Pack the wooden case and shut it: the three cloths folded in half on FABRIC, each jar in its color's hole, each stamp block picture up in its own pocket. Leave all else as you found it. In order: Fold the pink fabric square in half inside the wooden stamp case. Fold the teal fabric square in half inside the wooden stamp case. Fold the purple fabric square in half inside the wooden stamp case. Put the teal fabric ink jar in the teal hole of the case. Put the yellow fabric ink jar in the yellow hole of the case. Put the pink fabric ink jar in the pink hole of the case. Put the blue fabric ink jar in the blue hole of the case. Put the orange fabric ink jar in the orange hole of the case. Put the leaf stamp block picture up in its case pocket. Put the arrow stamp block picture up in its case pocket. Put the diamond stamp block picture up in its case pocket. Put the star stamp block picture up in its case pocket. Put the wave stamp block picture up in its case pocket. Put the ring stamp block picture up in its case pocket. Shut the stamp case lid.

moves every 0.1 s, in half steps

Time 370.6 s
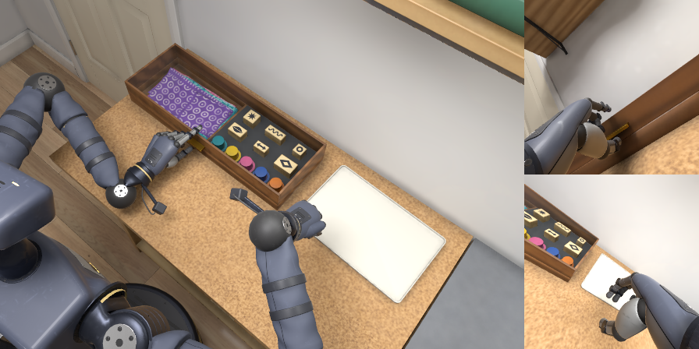C560 R524732350500600500571500571037t515520625i524573625m506573626r490540566l479539559e524707257 L458754420553556564464583457028t515468625i521394624m506456575r490460566l479461559e373718434

L485476487492500506500e492474503
L488462494487498510500
L493454500485498514500
L494450502484500515500
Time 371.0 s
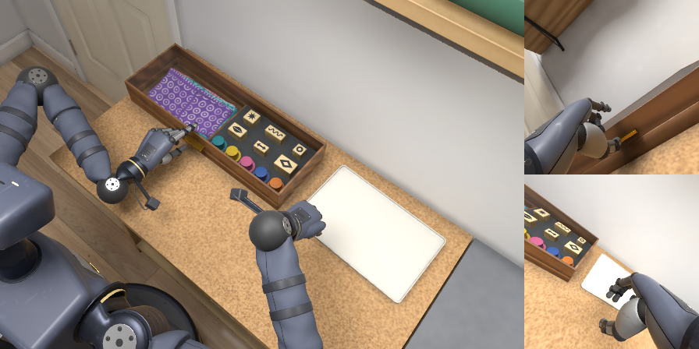C560 R524732350500600500571500571037t515520625i524573625m506573626r490540566l479539559e524707256 L455747418549564559459577450028t515468625i521394624m506456575r490460566l479461559e370712435

L494452502484500515500e474456502
L494454502483500513500e474454499
L492454503483500513500
L491458502483500513500
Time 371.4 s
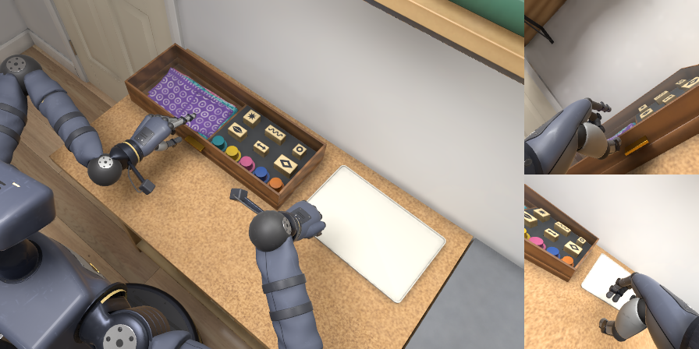C560 R524732350500600500571500571037t515520625i524573625m506573626r490540566l479539559e524707257 L454738418541576550452565441028t515468624i521394624m506456575r490460566l479461559e364703435

L488460501482500516500
L487464500481500517500
L487466500481500517500
L489468498479500516500e481466495
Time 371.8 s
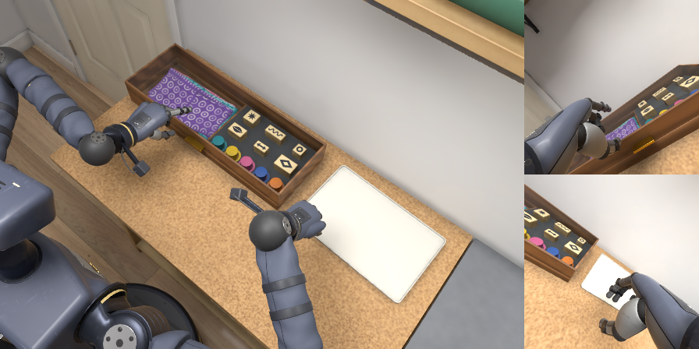C560 R524732350500600500571500571037t515520625i524573625m506573626r490540566l479539559e524707257 L451730418532587539445550433028t515468624i521394624m506456575r490460566l479461559e359697434

L488468501479500516500
L488468501481500517500
L487470500481500517500
L489470498481500515500
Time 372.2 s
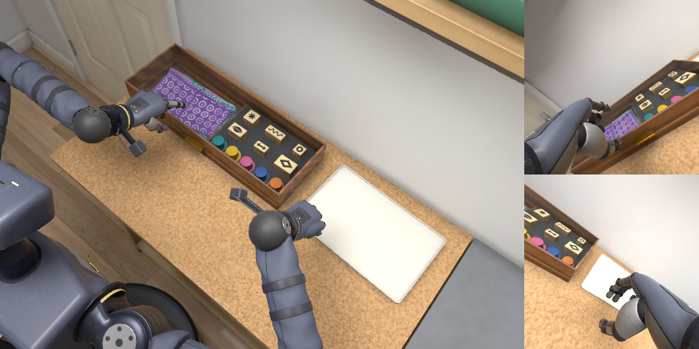C560 R524732350500600500571500571037t515520625i524573625m506573626r490540566l479539559e524707256 L448724417521595525440533427028t515468624i521394624m506456575r490460566l479461559e356691433

L490474500484500512500
L493482500489500508500
L496488501492500506500
hold
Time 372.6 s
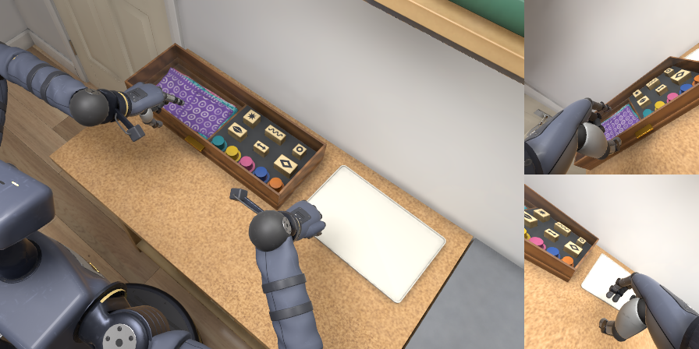C560 R524732350500600500571500571037t515520625i524573625m506573626r490540566l479539559e524707256 L446720417514598516438521425028t515468624i521394624m506456575r490460566l479461559e355688432

hold
hold
hold
hold
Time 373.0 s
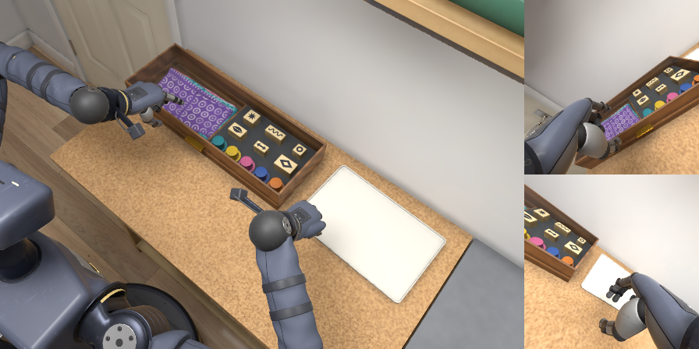C560 R524732350500600500571500571037t515520625i524573625m506573626r490540566l479539559e524707256 L446719417514598516438521424028t515468624i521394624m506456575r490460566l479461559e355688432

hold
hold
hold
hold
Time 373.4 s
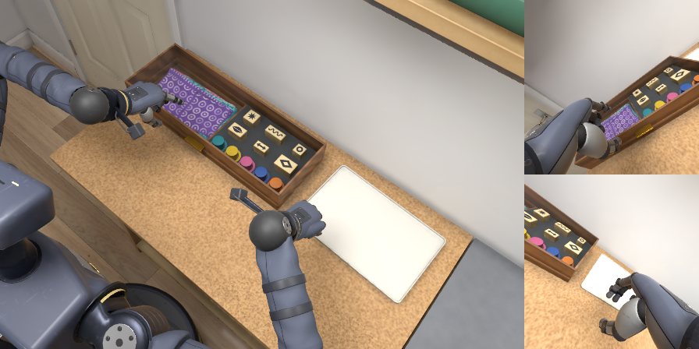C560 R524732350500600500571500571037t515520625i524573625m506573626r490540566l479539559e524707256 L446720417514598516438521424028t515468624i521394624m506456575r490460566l479461559e355688432

done
